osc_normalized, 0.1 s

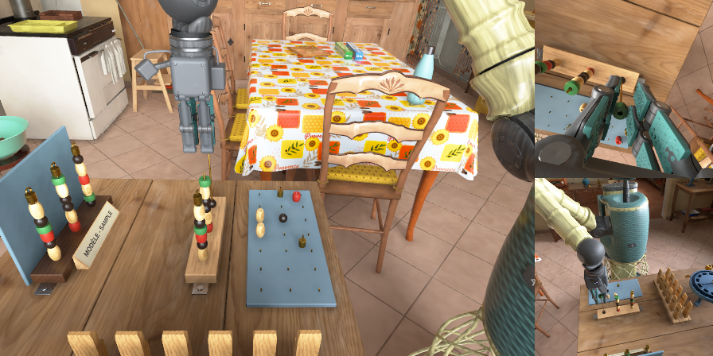R 673 -276 161, 0 0 -100, -6 -100 0, 19. Camera 613 266 427, -10 -84 -54, -100 9 4

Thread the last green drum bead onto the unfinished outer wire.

[0.001, -0.001, -0.045, 0.000, 0.000, 0.000, 0.77]
